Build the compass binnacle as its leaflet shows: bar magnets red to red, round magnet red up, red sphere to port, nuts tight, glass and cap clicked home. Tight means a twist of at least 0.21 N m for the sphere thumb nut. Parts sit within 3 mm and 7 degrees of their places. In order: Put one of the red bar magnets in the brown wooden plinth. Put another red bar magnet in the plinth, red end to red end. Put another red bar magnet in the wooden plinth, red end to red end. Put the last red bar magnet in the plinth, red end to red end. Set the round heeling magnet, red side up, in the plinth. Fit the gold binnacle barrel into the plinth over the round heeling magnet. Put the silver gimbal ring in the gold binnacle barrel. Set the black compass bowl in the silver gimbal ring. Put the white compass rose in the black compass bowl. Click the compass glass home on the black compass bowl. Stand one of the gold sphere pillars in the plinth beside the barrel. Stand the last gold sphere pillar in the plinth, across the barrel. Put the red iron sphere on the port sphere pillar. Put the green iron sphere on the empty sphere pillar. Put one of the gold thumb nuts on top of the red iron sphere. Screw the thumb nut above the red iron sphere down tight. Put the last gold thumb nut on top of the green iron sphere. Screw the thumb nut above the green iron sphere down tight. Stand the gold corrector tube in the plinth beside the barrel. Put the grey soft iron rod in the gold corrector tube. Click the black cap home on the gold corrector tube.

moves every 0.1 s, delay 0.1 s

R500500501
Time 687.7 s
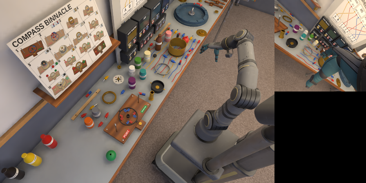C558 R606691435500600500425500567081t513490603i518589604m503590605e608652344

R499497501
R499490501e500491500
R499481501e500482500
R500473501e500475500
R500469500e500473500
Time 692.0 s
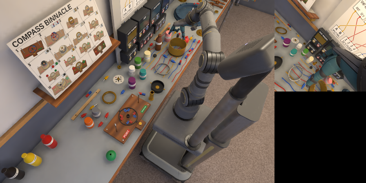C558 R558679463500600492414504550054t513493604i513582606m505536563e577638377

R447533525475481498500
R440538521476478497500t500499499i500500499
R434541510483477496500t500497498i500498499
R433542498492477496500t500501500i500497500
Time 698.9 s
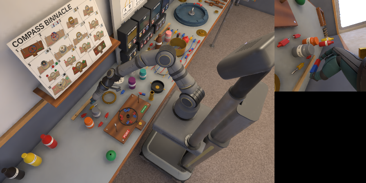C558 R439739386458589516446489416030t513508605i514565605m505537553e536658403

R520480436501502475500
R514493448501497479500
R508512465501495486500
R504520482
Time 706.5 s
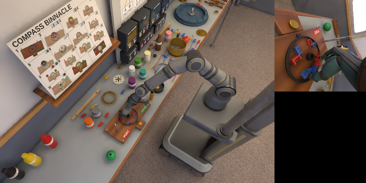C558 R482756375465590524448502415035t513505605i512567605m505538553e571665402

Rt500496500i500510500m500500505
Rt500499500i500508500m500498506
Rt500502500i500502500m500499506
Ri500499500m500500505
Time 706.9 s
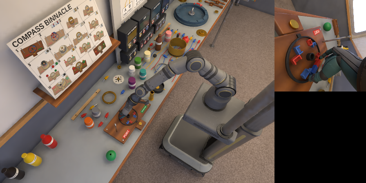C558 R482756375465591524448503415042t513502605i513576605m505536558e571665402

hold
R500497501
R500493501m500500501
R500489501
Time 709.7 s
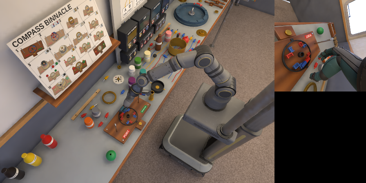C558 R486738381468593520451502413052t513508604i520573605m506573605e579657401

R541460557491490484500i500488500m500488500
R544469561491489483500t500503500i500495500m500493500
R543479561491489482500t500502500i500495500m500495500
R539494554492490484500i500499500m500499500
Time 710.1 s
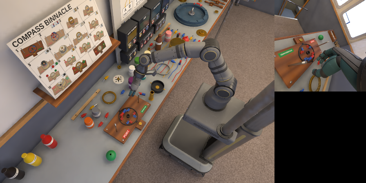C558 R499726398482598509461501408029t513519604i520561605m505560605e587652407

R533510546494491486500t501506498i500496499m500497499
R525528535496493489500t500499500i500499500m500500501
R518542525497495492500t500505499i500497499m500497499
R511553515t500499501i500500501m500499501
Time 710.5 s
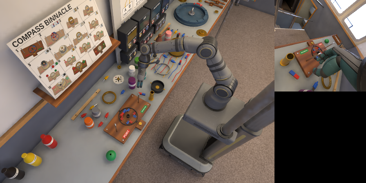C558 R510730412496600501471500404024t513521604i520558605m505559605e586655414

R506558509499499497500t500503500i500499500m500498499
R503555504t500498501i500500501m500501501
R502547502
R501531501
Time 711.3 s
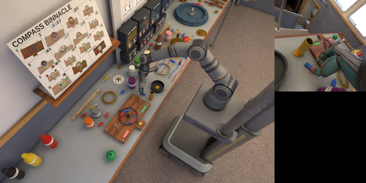C558 R512753415500600500472500404024t513521605i520557606m505558606e579665420

hold
R500506501
R500512501
R500519501
R500521500e492510501
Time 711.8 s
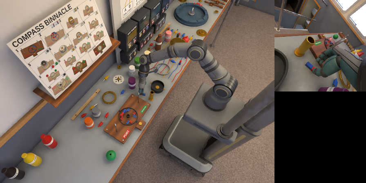C558 R512756415500600500472500404024t513521605i520557606m505558606e579666421

R501520500
R501517500
hold
R500505501
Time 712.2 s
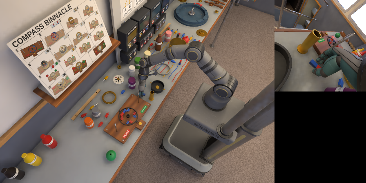C558 R512762415500600500472500404024t513521605i520557606m505558606e577669421

hold
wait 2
Rt500506500i500494500m500494500
hold
Rt500506500i500493500m500494500
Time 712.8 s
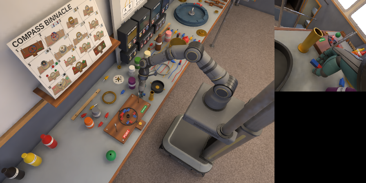C558 R512763415500600500472500404022t513522605i520556606m505557606e576670422

Rt500506500i500493500m500494500
Rt500505500i500493500m500494500
Rt500502499m500494499
Rt500505498i499496498m500498498
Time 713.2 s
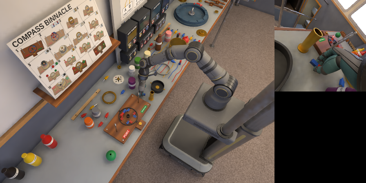C558 R512763415500600500472500404009t513528605i520549607m506550606e576670422

Rt501512496i499494497m499496497
Rt502519494i498492497m499494497
Rt502519494i498492497m499493497
R500494500i498491497
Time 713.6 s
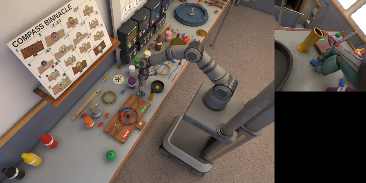C558 R512763415500600500472500404007t512528605i520548606m505549605e576670422

R500483500m500492496
R500469500
R501456501
R501445500
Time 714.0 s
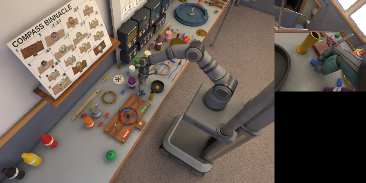C558 R512759415500600500472500404007t512529605i520548606m506549605e577667421

R500436500
R499430497
R496428493501501500500
R490436481503503500500
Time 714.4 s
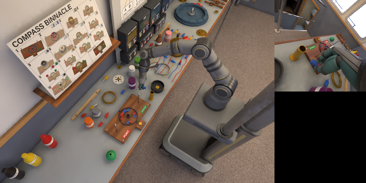C558 R512740415500600500472500404007t512529605i520548606m506549605e583659417

R482451465505506500500
R476473453507508499500
R473494449508509499500
R474510450508508500500
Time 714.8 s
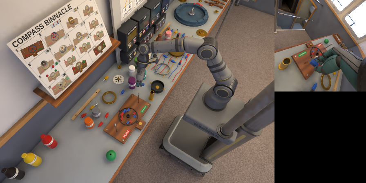C558 R507722406500600505467505406007t512529605i520548606m506549605e586654410

R475519454507508500500
R476524454507508500500t503517493
R474527451507508500500
R472531447508508499500
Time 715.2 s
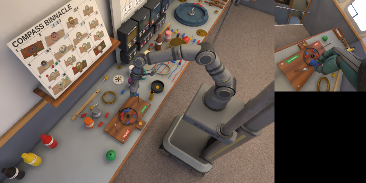C558 R499727390502599514458514410007t512529605i520548606m506549605e581655403

R471535445508509499500
R472539449508509499500
R476541455507508499500
R482541466506506500500
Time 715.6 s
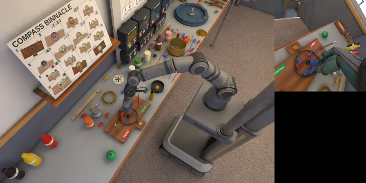C558 R490738373506597522450522416007t513529604i520548606m506549605e572663394

R488539477504504500500
R493530487
R496518494
R499508498
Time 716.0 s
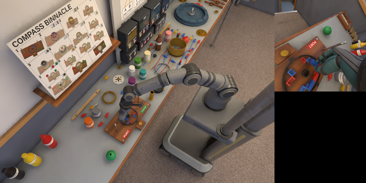C558 R485750364508596527446527420007t513529604i520548606m506549605e566673386

hold
hold
hold
R500499501500500501500
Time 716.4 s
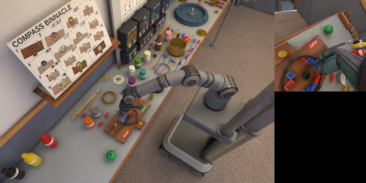C558 R485753363508596527446527421007t513529604i520548606m506549605e565674386

R500501501501503502500
R500504501501505504500e504494493
R501505500501506505500
R501506500
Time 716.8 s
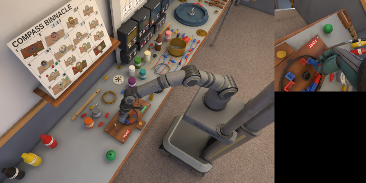C558 R484753363506596528443526422007t513529604i520548606m506549605e566673385

R501504500500503502500
R502503500
R502501500498500498500
R501501500496500494500
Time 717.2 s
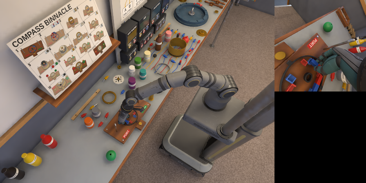C558 R485755363505596528439525425007t513529604i520548606m506549605e567672384

R500501501495500492500
R498501500
R498500499496500498500
R499500500495500502500t504517494i498490496
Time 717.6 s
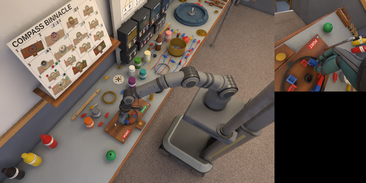C558 R485756363512596524441526423007t513529604i520548606m506549605e565675385

R501499501491500505500
R501499502488500508500
R502500503486500509500
R502500504486500510500
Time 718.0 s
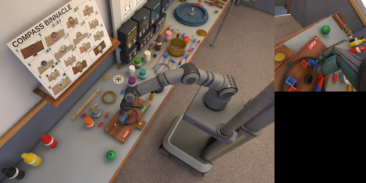C558 R484756363506599514440515421007t513528605i520547606m506548605e565674389

R502501504488500508500m499494498
R502502503491500506500
R501503503
R501502502
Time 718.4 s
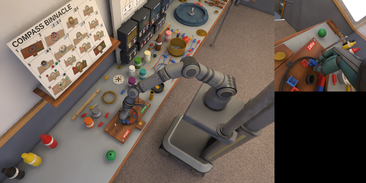C558 R485756363498600502440500420007t513528605i520547606m505549606e567672397

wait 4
Rt503514495i498493497m500494497
Rt501505499i499497499m500498499
Rt500499500i500501500m500501500
Rt500499500i500501500
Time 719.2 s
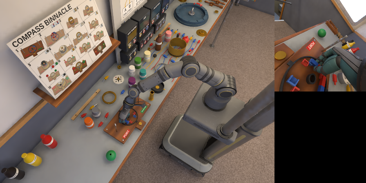C558 R485757363497600500440499420008t513528605i520548606m506549606e567672399

Rt500498500i500502500m500502500
Rt500498500i500502500m500502500
Rt500495500i500506500m500506500
Ri500506500
Rt500498500
hold
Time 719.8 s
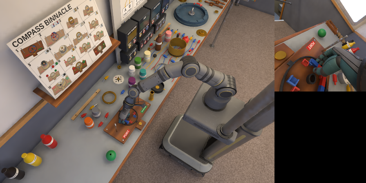C558 R485757363497600500440499420019t513523605i520554606m505555606e567672399

hold
Ri500501500
hold
R500493501i500501499m500500499
R500487501
R501482501
R501483501
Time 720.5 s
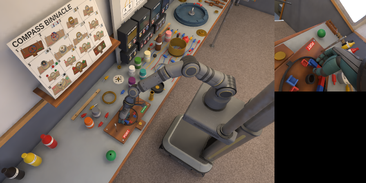C558 R485755363497600500440499420021t513522605i520556605m505556605e567671399

R501487501i500500501
hold
hold
hold
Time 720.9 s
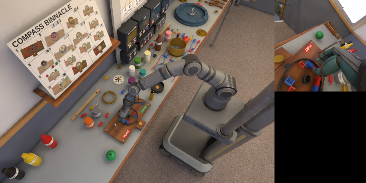C558 R485751363497600500440499420021t513522605i520556605m505556605e568669399

hold
Ri500501500
Rt500494501i499509502m499493496
Rt500482501i497521501m499485483
Rt500472499i496528499m499482469
Rt500473498i494524497m500487467
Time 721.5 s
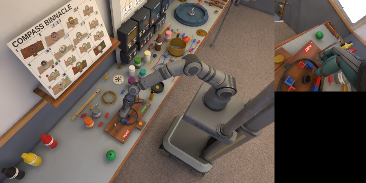C558 R485751363497600500440499420027t512517606i519565607m505548599e568669399

Rt500482497m500497478
Rm501499489
Ri498502499m501499495
Ri499502499m501499496
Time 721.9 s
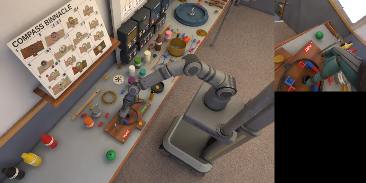C558 R485751363497600500440499420058t513491604i514587605m505537567e568669399

Rm500500497
hold
hold
hold
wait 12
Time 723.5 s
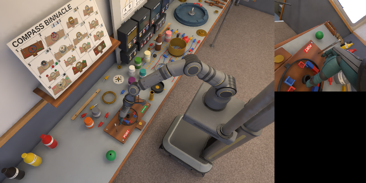C558 R485751363497600500440499420059t512490603i513587605m505536562e568669399

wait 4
R500497500t500501500i500499500
R500486500t500510502i500494501
R500473501t500510501
R501457502500501500500t500509501i500497500
R503445505500503500500t500505500i500501499
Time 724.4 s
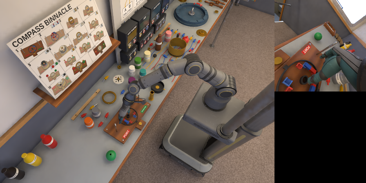C558 R485746363497600500440499420047t513498604i513579607m505536562e569667398

R506436514501507500500i500503498
R511435526502514499500i500503498
R519447543504523497500i500503498
R525465557505531495500t500501500i500506498
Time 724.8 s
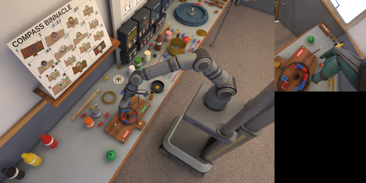C558 R487727368497600502432500427043t513501604i513577607m505536562e577658397

R529484567506537494500t500506500i500503499m500500499
R531498573506540494500t500501500i500506498m501500500
R532506575506542493500t500499500i500503498m501500500
R534509576505542493500i500503498m500500501
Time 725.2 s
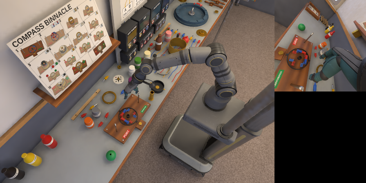C558 R496721390506600508409508459040t513504604i513578607m505536562e589648396

R536510575505542493500
R539511574505542494500
R543511571506543495500
R547511569507543496500t500502500i499506498
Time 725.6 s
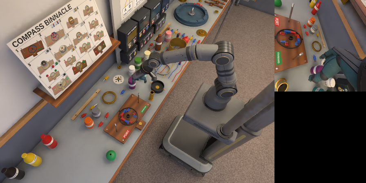C558 R508724413517598507401516505042t513502604i513577607m505536563e596644395

R550510566508542497500t501509500i500499500m500500498
R553510565509542497500t501516500i500492501m500500497
R554510563510542496500t500498500i500506498m500501500
R555511563510542495500i500507498m500500501e498500495
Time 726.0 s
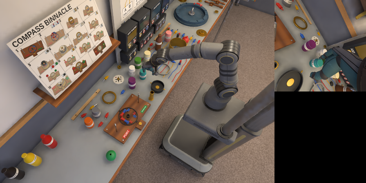C558 R524727435523597506416517551029t513512605i513571608m505536561e601642394

R555510563510542494500i500509498e490503496
R555510563509541494500i500505498e483507498
R555510563508541493500i500504498
R556510563507541493500i500504498
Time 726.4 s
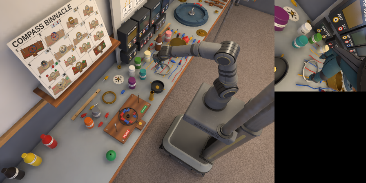C558 R541731454530595502449515585041t513503605i513577607m505537562e599643393

R558509562506541494500t500502500i500506499
R560508559505540497500t500509500i500499500m500500499
R563507557505538502500t501515500i500492501m500500497
R566506554505536506500t501516499i500488501
